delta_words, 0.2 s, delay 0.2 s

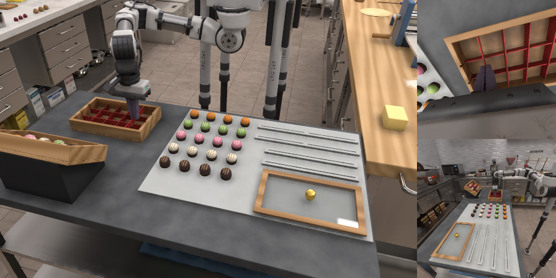R -237 555 893, 0 100 1, -96 0 28, 1. Base. Camera 603, 0 59 81, 100 0 0

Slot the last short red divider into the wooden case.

R down 10 close 1 B500500500
